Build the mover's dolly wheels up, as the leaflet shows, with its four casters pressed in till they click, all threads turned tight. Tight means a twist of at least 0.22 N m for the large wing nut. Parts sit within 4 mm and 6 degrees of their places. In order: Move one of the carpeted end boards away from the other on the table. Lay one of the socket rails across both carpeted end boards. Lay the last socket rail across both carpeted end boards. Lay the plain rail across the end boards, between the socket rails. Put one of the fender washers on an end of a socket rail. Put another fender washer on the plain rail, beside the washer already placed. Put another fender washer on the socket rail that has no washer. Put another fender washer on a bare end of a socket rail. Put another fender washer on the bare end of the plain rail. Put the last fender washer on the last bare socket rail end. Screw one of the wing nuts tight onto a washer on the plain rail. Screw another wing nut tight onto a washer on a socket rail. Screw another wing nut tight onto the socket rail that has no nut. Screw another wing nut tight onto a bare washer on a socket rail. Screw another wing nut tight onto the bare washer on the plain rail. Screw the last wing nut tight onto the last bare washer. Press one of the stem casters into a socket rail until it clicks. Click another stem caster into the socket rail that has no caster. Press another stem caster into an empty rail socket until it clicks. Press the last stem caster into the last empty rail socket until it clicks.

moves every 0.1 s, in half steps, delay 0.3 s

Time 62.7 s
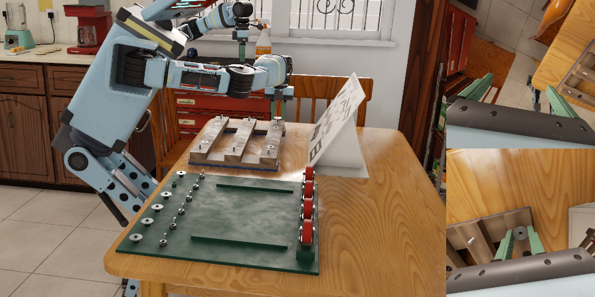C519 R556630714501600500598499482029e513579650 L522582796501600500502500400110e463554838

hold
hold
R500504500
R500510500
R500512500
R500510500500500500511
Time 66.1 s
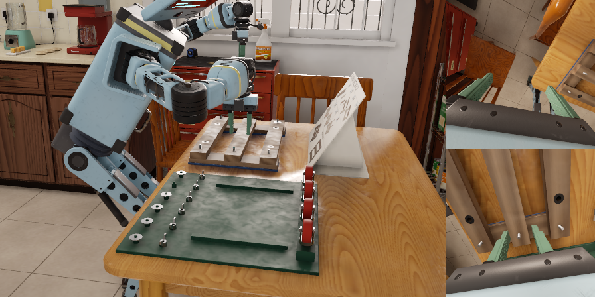C519 R513621631501600500598499482046e474577565 L522582796501600500502500400110e463554838

R439504390
R435504390e357450494
R431502392e366454510
R431502394e376460520
R427502396e388462529
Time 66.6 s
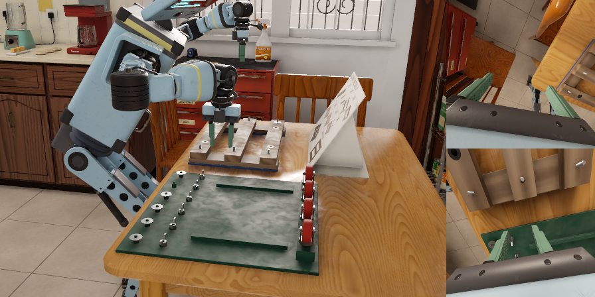C519 R497622600500600500598500482046e436565553 L522582796501600500502500400110e463554838

R424502398e392466536
R418504401e404472541
R424510412e423480538
R430522422e440488533
R449538444
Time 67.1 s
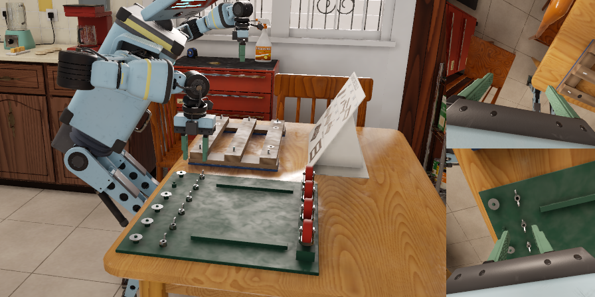C519 R478622572500600500598500482046e403554559 L522582796501600500502500400110e463554838

R468550463
R485544481
R494530494
R500516500
hold
